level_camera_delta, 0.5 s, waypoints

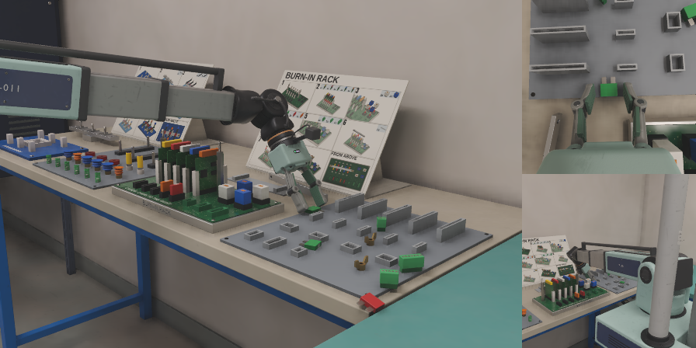R 107 370 1202, 40 81 -42, -72 0 -69, 47. Base. Camera 390, 0 25 97, 100 0 0

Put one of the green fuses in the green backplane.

R500500500500500500453 B500500500
